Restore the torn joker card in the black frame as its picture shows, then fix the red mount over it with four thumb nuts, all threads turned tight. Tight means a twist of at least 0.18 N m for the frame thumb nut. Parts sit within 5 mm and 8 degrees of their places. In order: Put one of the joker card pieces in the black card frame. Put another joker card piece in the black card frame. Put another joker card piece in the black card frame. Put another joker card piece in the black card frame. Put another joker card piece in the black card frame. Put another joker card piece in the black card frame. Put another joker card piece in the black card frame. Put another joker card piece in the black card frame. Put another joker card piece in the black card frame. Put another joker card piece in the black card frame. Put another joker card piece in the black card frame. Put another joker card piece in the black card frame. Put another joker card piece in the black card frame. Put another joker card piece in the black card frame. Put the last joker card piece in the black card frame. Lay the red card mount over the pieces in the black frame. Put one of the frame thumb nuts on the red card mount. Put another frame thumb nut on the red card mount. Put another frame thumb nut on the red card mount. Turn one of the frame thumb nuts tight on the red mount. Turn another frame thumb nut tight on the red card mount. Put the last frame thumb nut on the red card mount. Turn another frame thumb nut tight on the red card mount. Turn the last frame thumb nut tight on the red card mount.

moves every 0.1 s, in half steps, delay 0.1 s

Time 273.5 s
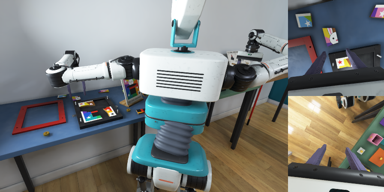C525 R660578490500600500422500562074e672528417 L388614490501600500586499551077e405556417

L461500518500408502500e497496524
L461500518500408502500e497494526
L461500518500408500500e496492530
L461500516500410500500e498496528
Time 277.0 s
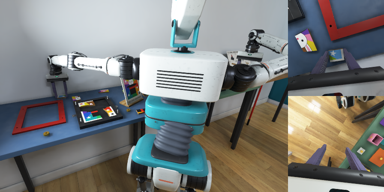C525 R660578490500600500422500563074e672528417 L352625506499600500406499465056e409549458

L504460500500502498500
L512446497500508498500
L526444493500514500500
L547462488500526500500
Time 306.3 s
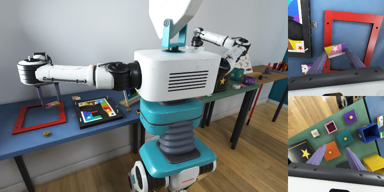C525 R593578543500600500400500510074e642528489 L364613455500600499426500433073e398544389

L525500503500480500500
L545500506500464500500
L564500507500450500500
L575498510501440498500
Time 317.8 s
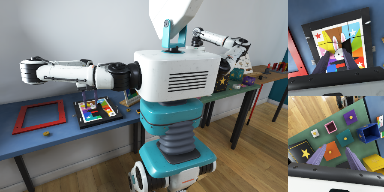C525 R593578543500600500400500510074e642528489 L419621465499600504592500540051e398544391

L500504500494500498500
L500504500
hold
hold
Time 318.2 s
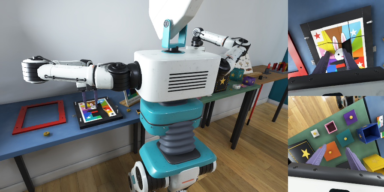C525 R593578543500600500400500510074e642528489 L419622465500600500592500540051e398544394

L500500500500500500510
L500500500500500500508
hold
hold
hold
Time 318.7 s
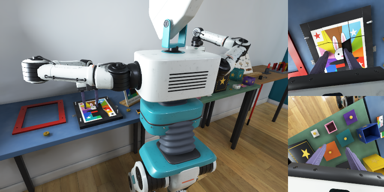C525 R593578543500600500400500510074e642528489 L419622465500600500592500540059e398544394

hold
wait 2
L502480501
L505462506500500500507
L522462528
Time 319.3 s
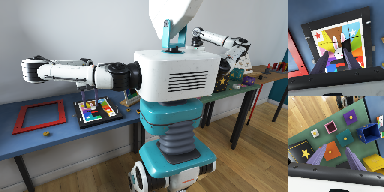C525 R593578543500600500400500510074e642528489 L419619466500600501592500540059e398543393

L543472554
L562484578e510472594
L574496592e522472615
L578500599e535478622
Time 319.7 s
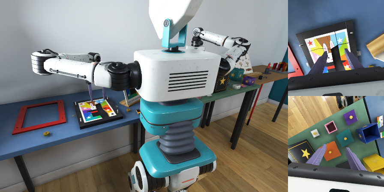C525 R593578543500600500400500510074e642528489 L430614479500600500592500540066e399539406

L578502597
L569500588
L560500577
L553500566
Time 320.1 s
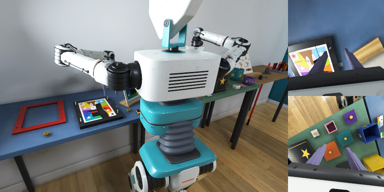C525 R593578543500600500400500510074e642528489 L446614499500600499592500540066e408536432

L550500561
L546500559
L546500559
L546500559
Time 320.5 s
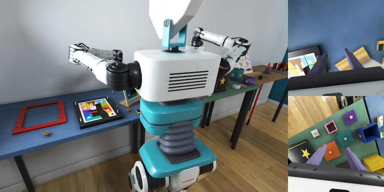C525 R593578543500600500400500510074e642528489 L457614512500600500592500540066e418537446

L548500560
L557500571
L567500584
L572500588503504500500
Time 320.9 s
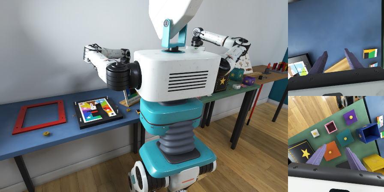C525 R593578543500600500400500510074e642528489 L468614527500600500592500540066e432538458

L573500580503512500500
L568500550502536501500
L561500518502562501500
L554498495503576500500
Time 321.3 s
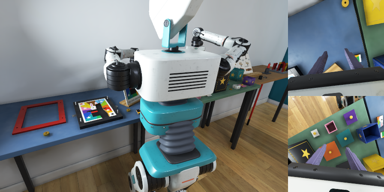C525 R593578543500600500400500510074e642528489 L484614540500600499598500522066e456542470

L549500481503582500500
L549500477503586500500
L549500477500586500500
L548500475500584500500
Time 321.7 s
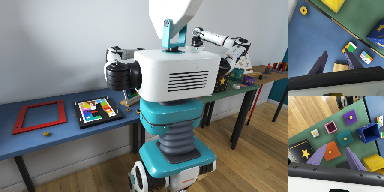C525 R593578543500600500400500510074e642528489 L495614536500600500592500460066e458542470

L548500475500584500500
L544502477498576499500
L539508481498564499500
L524522488500540500500
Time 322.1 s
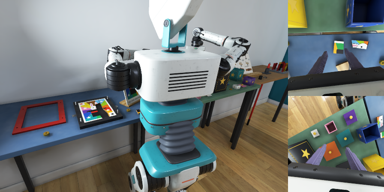C525 R593578543500600500400500510074e642528489 L505615531500600500553500415066e460542471

L509532494500518500500
L501524498
L500510500
hold
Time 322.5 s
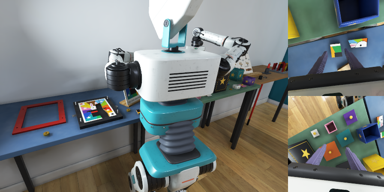C525 R593578543500600500400500510074e642528489 L507620530500600500541500409066e461545471

L500500500
L500500500500500500488
L500510500
L500520497
L500526497
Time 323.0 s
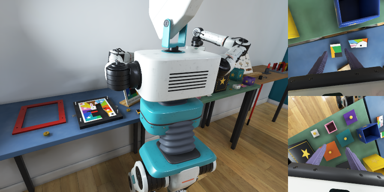C525 R593578543500600500400500510074e642528489 L507621530500600500541500409066e461545471

L500524500
L500514500
L500504500
hold
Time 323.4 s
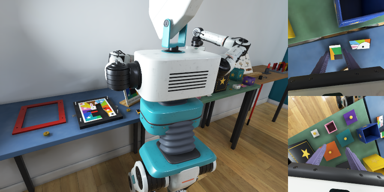C525 R593578543500600500400500510074e642528489 L507625529500600500541500409054e461548471

L500500500500500500485
hold
hold
hold
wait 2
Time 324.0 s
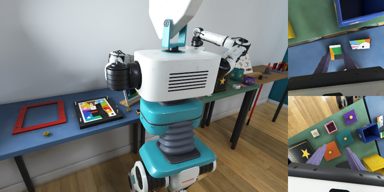C525 R593578543500600500400500510074e642528489 L507625529500600500541500409044e461548471

hold
L500500500500500500494
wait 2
L500480500
L501460498
L502444487500504500500e488464496
L507442470500510500500e477456491
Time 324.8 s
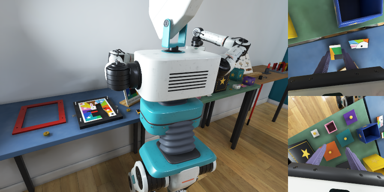C525 R593578543500600500400500510074e642528489 L507621529500600500541500409044e460546471

L515460439498522499500
L523486408498532499500
L525498392498536499500
L525500387497538500500
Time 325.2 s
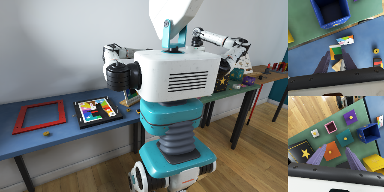C525 R593578543500600500400500510074e642528489 L510613517500600501527501404044e453538468

L520500388497538500500
L506500390497540500500
L472500400497542500500
L438502415497542500500
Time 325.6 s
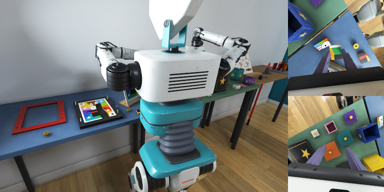C525 R593578543500600500400500510074e642528489 L514613492500600501498501400044e444536465

L414502427497540500500
L403500436497538500500
L400500440497538500500
L400502440497538500500e416502411
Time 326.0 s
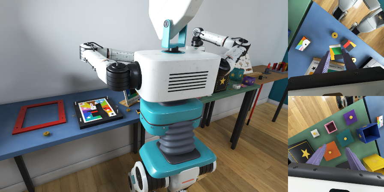C525 R593578543500600500400500510074e642528489 L497613476501600501468501405044e426536453

L399502438499538502500
L398500440499538502500
L399500441498538503500
L399502441498538503500
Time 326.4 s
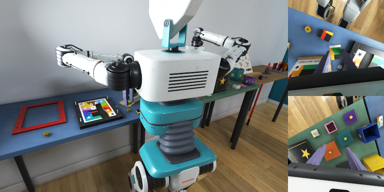C525 R593578543500600500400500510074e642528489 L476613463501600500442501418044e407538430

L398502440499538502500
L400502440499538502500
L413510446499534502500
L431520459499526502500
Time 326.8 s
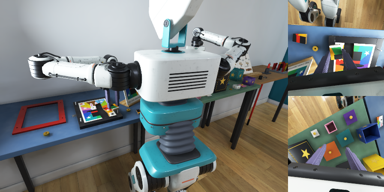C525 R593578543500600500400500510074e642528489 L454613450501600500422501438044e398543399

L458532476498516503500
L481536491
L496524499
hold
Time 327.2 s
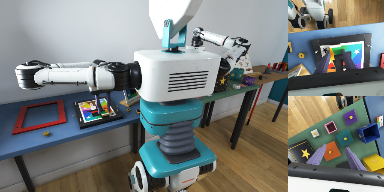C525 R593578543500600500400500510074e642528489 L444619444500600499414499449044e399547385

hold
hold
hold
L499500502496500505500
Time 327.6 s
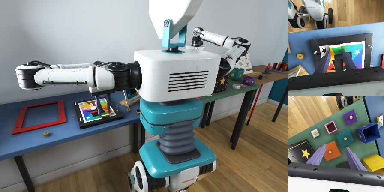C525 R593578543500600500400500510074e642528489 L445620444500600499414499449044e399547385

L499500502493500512500e497488545
L498500503492500514500
L498498503492500514500
L499502502
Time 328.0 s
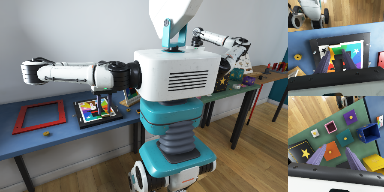C525 R593578543500600500400500510074e642528489 L444620444491599495415490449044e398545393

L500506500
L501506498
L504504498
hold
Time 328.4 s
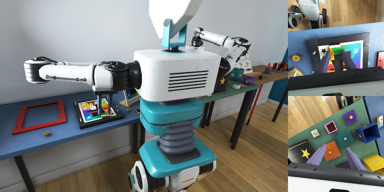C525 R593578543500600500400500510074e642528489 L444621444489599493415487449044e398545397

L503500500
L503502500502500497500
L500504500505500494500
L498504499506500492500
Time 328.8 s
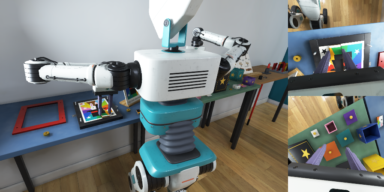C525 R593578543500600500400500510074e642528489 L445621444491599494415489449044e398545396

L500504500507500490500
L500504500505500489500
L499504502504500491500
hold
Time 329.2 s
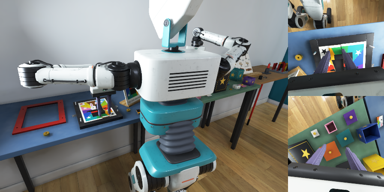C525 R593578543500600500400500510074e642528489 L445622444498600499414498449044e398546388

L500500500501500498500
hold
hold
L500500500500500500510
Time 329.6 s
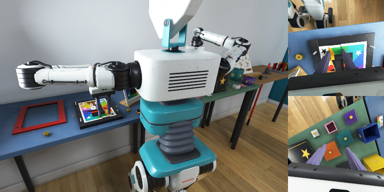C525 R593578543500600500400500510074e642528489 L445622444500600500414500449044e399547386

L500500500500500500507
hold
hold
hold
hold
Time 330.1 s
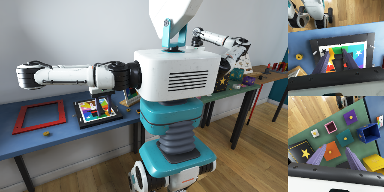C525 R593578543500600500400500510074e642528489 L445622444500600500414500449051e399547386

L500484500
L506466502500500500527
L529462511500504500500
L556470521500508500500
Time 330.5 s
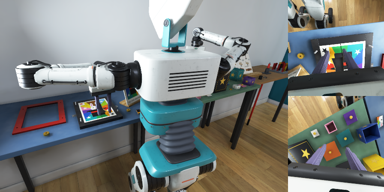C525 R593578543500600500400500510074e642528489 L445618444500600500414500449051e399546386

L584484534500510500500e504472620
L603494543498512499500
L613498543498514499500
L616500538501516498500
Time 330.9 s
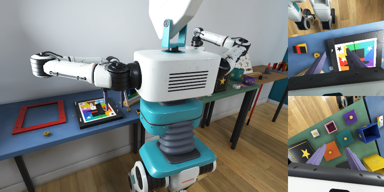C525 R593578543500600500400500510074e642528489 L462614451499600500411499455078e400541410

L617502533501516498500e568488641
L615502529500514497500e583488627
L603506526500512497500e577494601
L583512521502510497500
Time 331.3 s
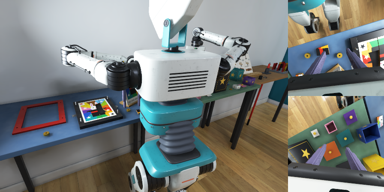C525 R593578543500600500400500510074e642528489 L487614458499600499406498466078e415537442

L549522514502506497500
L521530505
L506522502
hold
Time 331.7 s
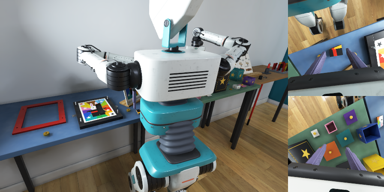C525 R593578543500600500400500510074e642528489 L499619461499600500405499470078e425540453

hold
hold
L499512502500502500489
L499524502
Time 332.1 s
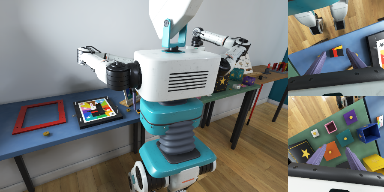C525 R593578543500600500400500510074e642528489 L499620461500600500405500470078e425540453

L500526500
L498522499
L500512500
L500504500
